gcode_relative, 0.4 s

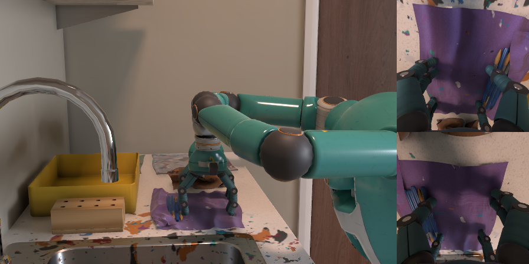R 486 -55 16, 0 0 -100, -100 -1 0, 102, tips 0 -59 146, 12 60 146, -12 60 146. L 497 55 17, 1 0 -100, 100 -1 1, 90, tips 0 53 146, 12 -55 146, -12 -54 146. Base. Camera 637 1159 412, -11 -98 -18, -99 11 -1

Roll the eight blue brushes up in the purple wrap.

T1 G91 G1 X0.0 Y0.0 Z0.0 A0.0 B0.0 C0.0 S79.6
T1 M100 (thumb) 0.0 11.1 0.7
T1 M100 (index) 0.0 -7.7 0.5
T1 M100 (middle) 0.0 -8.7 1.4
T2 G91 G1 X0.0 Y0.0 Z0.0 A0.0 B0.0 C0.0 S85.8
T2 M100 (index) 0.0 1.4 -0.6
T2 M100 (middle) 0.0 1.0 -0.5
